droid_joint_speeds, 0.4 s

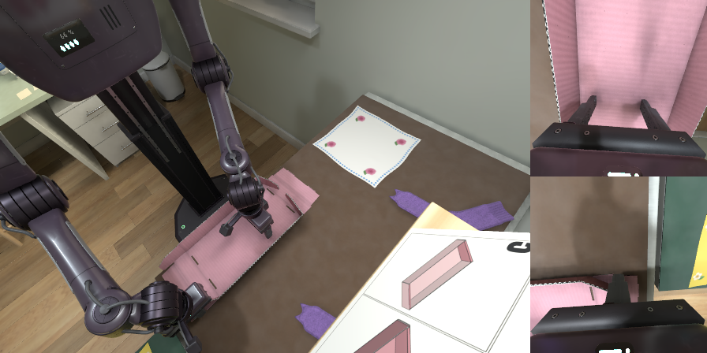R joints 17 14 -10 64 -55 -70 59, 489 -229 41, 0 0 -100, 0 -100 0, 0. L joints 4 -2 -28 74 0 -79 -61, 420 39 27, 0 0 -100, -100 -1 0, 79. Torso joints 872. Base. Camera 701 -61 736, -46 28 -84, 68 72 -14

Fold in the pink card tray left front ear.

[-0.32, -0.05, 0.00, 0.41, -0.06, -0.12, 0.18, 1.00, 0.00, 0.00, 0.00, 0.00, 0.00, 0.00, 0.00, 0.28, 0.000, 0.000, 0.000, 0.000]
